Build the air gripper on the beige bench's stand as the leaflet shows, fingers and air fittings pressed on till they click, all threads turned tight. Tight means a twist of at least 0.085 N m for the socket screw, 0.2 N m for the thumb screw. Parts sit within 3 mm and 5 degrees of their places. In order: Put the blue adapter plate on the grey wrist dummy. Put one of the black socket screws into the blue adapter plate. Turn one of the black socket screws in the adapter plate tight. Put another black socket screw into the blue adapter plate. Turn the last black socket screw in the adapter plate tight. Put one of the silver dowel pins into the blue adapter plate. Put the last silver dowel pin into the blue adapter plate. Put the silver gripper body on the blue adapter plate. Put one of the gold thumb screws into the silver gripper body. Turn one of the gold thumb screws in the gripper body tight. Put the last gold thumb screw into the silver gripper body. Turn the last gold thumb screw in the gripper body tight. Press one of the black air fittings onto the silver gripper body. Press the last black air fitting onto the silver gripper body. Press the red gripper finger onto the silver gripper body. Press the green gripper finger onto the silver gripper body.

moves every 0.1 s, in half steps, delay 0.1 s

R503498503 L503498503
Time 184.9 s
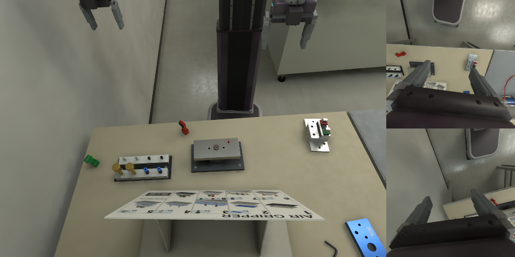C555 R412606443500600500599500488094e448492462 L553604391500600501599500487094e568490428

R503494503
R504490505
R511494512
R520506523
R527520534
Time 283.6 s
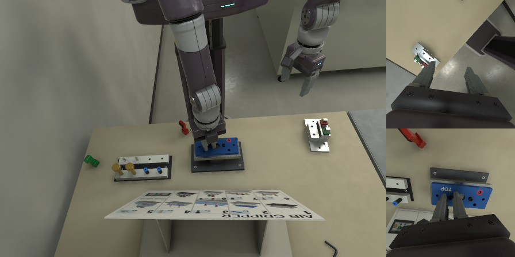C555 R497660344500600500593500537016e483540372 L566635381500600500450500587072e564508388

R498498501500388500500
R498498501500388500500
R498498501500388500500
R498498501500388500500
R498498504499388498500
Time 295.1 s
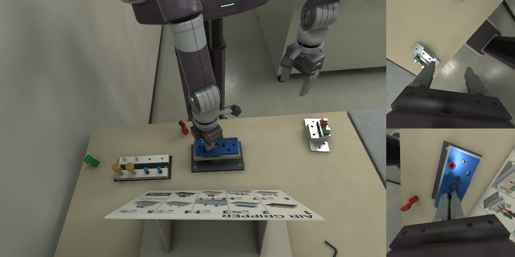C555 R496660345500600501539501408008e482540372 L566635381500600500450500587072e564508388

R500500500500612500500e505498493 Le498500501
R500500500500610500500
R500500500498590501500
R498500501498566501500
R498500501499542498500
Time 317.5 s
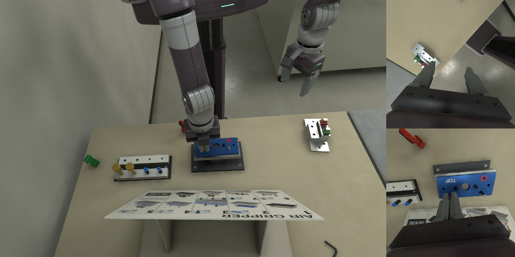C555 R493656340500600500599500511006e479537371 L566635381500600500450500587072e564508389

R497508500
R497508500
R497504503
hold
R497500503
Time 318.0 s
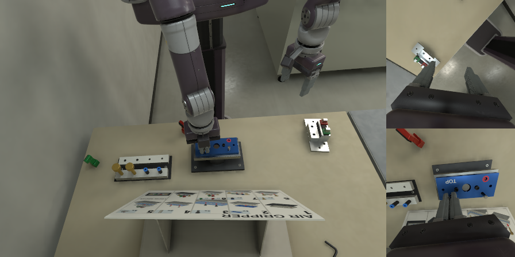C555 R493658340500600500599500511006e479539371 L566635381500600500450500587072e564508389

hold
R497500503500500500511
hold
hold
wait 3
R498488501 L500494500
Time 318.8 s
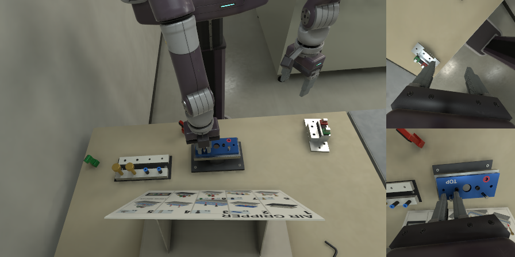C555 R493658340500600500599500511017e479539371 L566635381500600500450500587072e564508389

R498476501 L503492497500504500503
R497458503 L515498490500510500500
R493444504 L525508483500516500503
R484450509 L530518479500518500500
R478466514 L530524479500520500500
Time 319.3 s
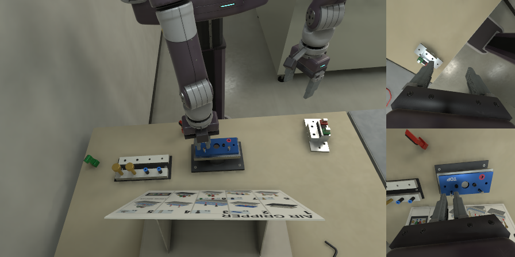C555 R492650341500600500599500511017e478532372 L569635379500600500456500590078e566509387

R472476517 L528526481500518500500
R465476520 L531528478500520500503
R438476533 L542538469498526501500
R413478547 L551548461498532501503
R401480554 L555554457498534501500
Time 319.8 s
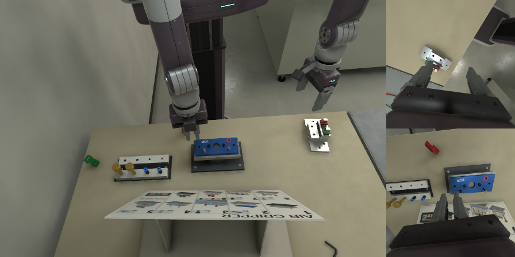C555 R483643345500600500599500511017e472522374 L578644372500600501475499597081e573518383

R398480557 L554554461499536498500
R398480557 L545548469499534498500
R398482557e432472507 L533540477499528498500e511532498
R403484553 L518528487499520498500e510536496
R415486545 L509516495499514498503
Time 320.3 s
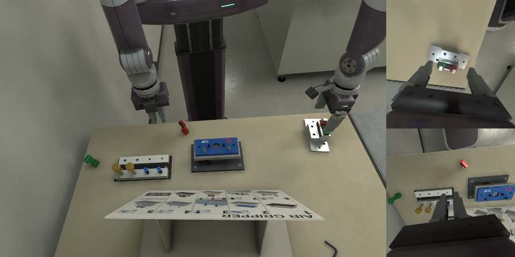C555 R457638359501600500599499511017e454513377 L591658363499600501505499600084e581534381

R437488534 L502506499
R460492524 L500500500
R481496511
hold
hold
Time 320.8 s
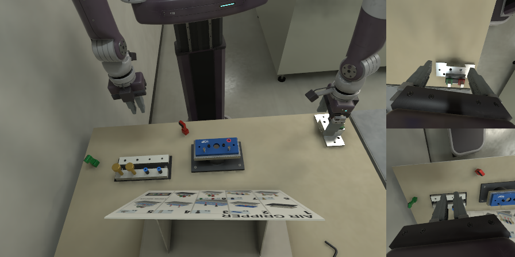C555 R442635367500600500599500511017e443509380 L592660362500600501511499599087e582537380

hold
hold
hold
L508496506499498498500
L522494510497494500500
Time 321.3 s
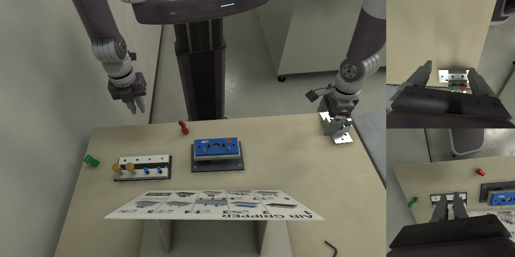C555 R442635367500600500599500511017e443509380 L592660362500600501511500599087e582537380

L543492518498488501500
L556490525500484500500
L565492528500482500500
L563498527500482500500
L547502520500486500500
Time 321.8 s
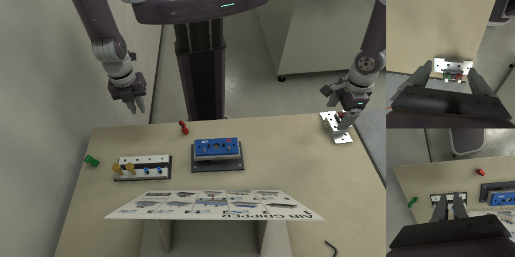C555 R442635367500600500599500511017e443509380 L604659366499600499500501600087e590536386

L527502513500492497500
L512500508
hold
L498498501500500500500
hold
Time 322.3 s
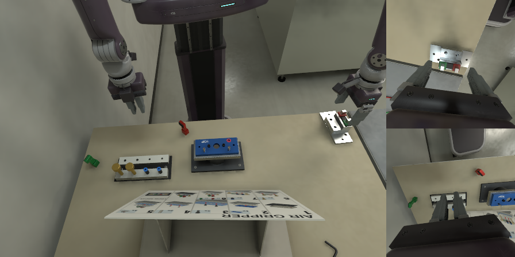C555 R442635367500600500599500511017e443509380 L611659370500600500493500600087e595537389

hold
L498504501500500500497
L498510501
L498520501500500500497
L498528501500500500494
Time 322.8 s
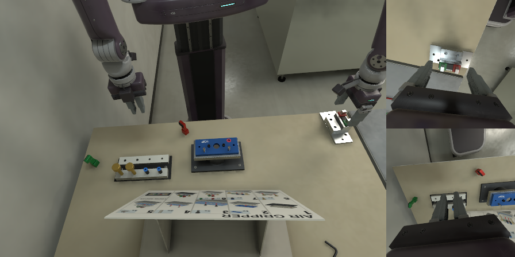C555 R442635367500600500599500511017e443509380 L611661369500600500493500600084e595538389

L497538503
L498540501
L498536501
L498528501
L497518503
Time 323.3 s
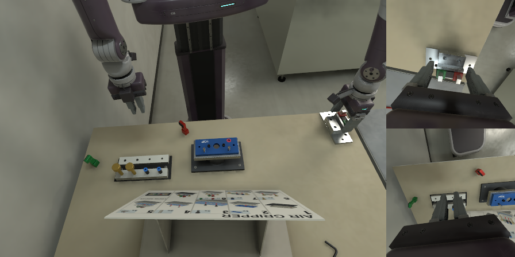C555 R442635367500600500599500511017e443509380 L611671369499600500493500600078e595548388

L498508501
L498502501
hold
L498498501499500498460
L500498503500500500460
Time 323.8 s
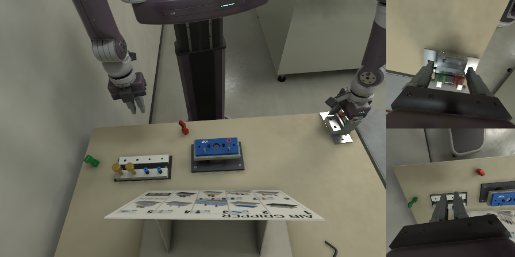C555 R442635367500600500599500511017e443509380 L611674369500600500493500600078e595551388

L500498503500500500460
L498498501500500500490
L498498501500500500490
L498498501498500501490
hold
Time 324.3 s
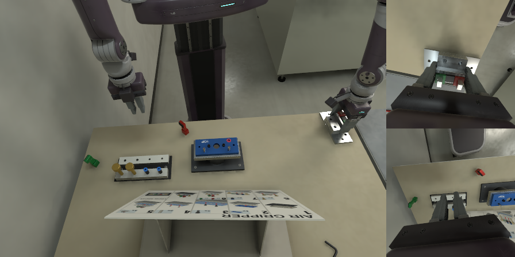C555 R442635367500600500599500511017e443509380 L611673369500600500493500600064e595551388

hold
hold
hold
hold
L496492501
L489482499500504500500
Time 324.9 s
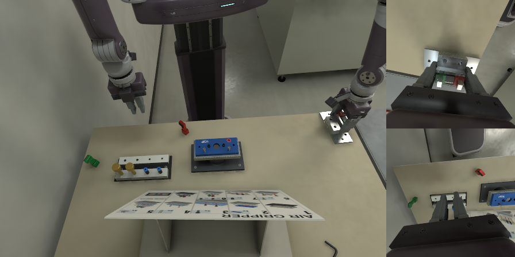C555 R442635367500600500599500511017e443509380 L611673369500600500493500600064e595551388

L473470494500512500500
L455462489500520500500
L433456481500526500500
L419458478500534500500
L411462477500538500500
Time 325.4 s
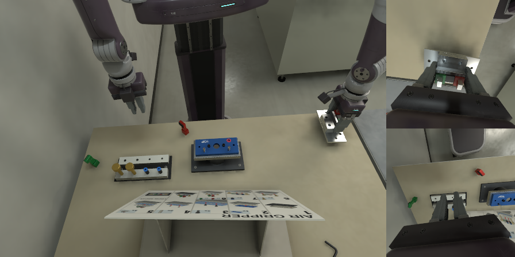C555 R442635367500600500599500511017e443509380 L602667367500600500506500600064e590543384

L411464477500538500500
L411464477500536500500
L411464477500538500500
L411464477500538500500
L409464476498538501500
